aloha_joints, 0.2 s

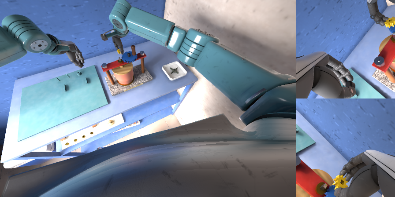R joints 79 5 -70 59 44 -69 40, 634 -7 250, 0 0 -100, 98 22 0, 25, tips 15 27 124, 24 69 125, 7 65 125. L joints 90 44 -90 98 56 -65 58, 570 199 264, 0 0 -100, -100 6 0, 12, tips 15 -32 124, 24 -58 125, 7 -60 125. Torso joints 406. Base. Camera 101 -17 624, 46 -13 -88, -27 -96 0
[1.569, 0.764, -1.574, 1.705, 0.983, -1.140, 1.008, 0.12, 0.015, -0.032, 0.124, 0.024, -0.058, 0.125, 0.007, -0.060, 0.125, 1.372, 0.087, -1.219, 1.033, 0.776, -1.199, 0.700, 0.26, 0.015, 0.027, 0.124, 0.024, 0.069, 0.125, 0.007, 0.065, 0.125, 0.406, 0.000, 0.000, 0.000]

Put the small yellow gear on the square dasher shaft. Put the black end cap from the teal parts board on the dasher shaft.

[1.568, 0.765, -1.574, 1.705, 0.982, -1.138, 1.008, 0.00, 0.016, -0.041, 0.122, 0.023, -0.055, 0.124, 0.007, -0.056, 0.123, 1.368, 0.074, -1.281, 1.092, 0.716, -1.232, 0.844, 0.10, 0.016, 0.038, 0.121, 0.023, 0.062, 0.123, 0.007, 0.062, 0.125, 0.407, 0.000, 0.000, 0.000]
